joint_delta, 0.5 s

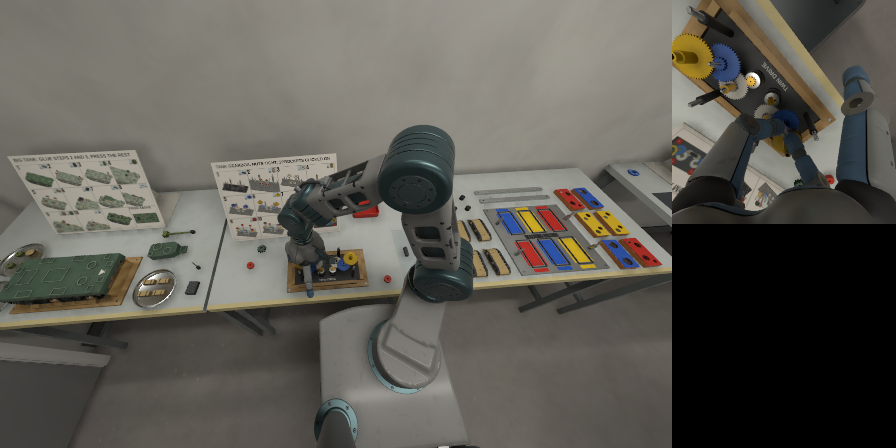R joints 32 -99 20 118 0 42 -27, 337 225 86, 0 0 -100, -5 100 0, 6, tips 0 -12 157, 103 0 154, 0 13 157, -102 0 153. Torso joints 573. Base. Camera 12 158 755, 58 -4 -82, -7 -100 0

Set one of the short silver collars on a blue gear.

R499501514504500482500502t500498500i500500500m500502500r500500500 B500500500
